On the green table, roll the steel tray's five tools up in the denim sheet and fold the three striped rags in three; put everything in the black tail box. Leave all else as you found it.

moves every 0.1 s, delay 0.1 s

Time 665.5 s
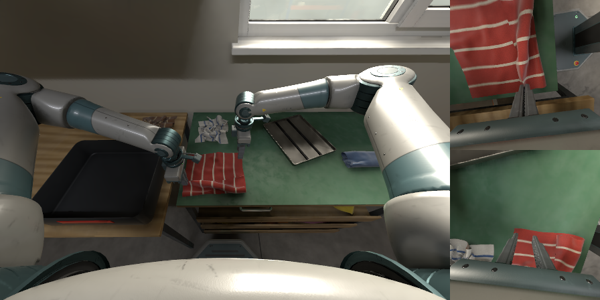C552 R515643356500600500501500400039e594551337 L455650322500600500502500400005e378549323 E500552

L501500501
L500500502500500500512
hold
L500499501
L501499501
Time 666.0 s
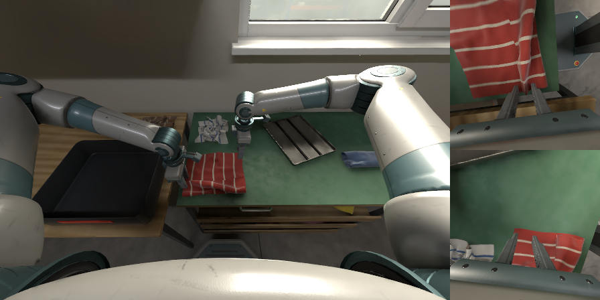C552 R515643356500600500501500400039e594551337 L455651323500600500502500400034e378549323 E500552

hold
hold
hold
L500486499500500500503
L500473502500500500504
L500463514
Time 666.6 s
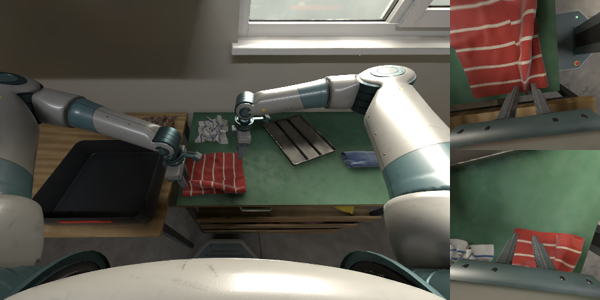C552 R515643356500600500501500400039e594551337 L455650324500600500502500400037e378548323 E500552

L501464529
L501472547e503477500
L501483559e511485505
L501497560
L501508553
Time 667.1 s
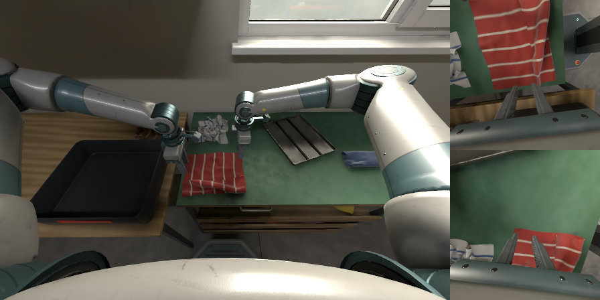C552 R515642356500600500501500400039e594550337 L455637337500600500502500400038e378538323 E500552

L501514540
L501515529
L501511517
hold
hold
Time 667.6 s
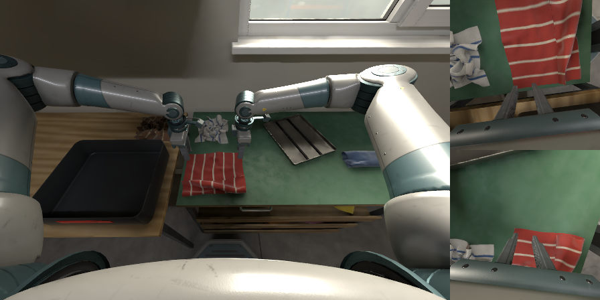C552 R515642356500600500501500400039e594550337 L455642353500600499501499400038e382541326 E500552

L500500500
hold
hold
R494497490500500501497 L504497492500500500497
R487496480501500502500 L509496483500501500492
R479494466501500503495 L515494472
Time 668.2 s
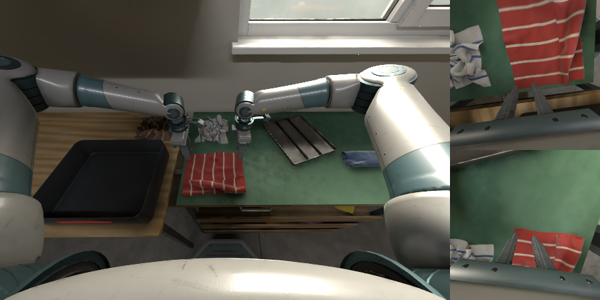C552 R515642356500600500501500400036e594550337 L455642354500600500502500400035e382542326 E500552

R475495456501500504490 L517495464500500500496e509496505
R475496449500500504500 L516497459
R477499448 L514500459499500500500
R481506451499500502500 L511506462498500500500
R485511458 L508511467497500500500
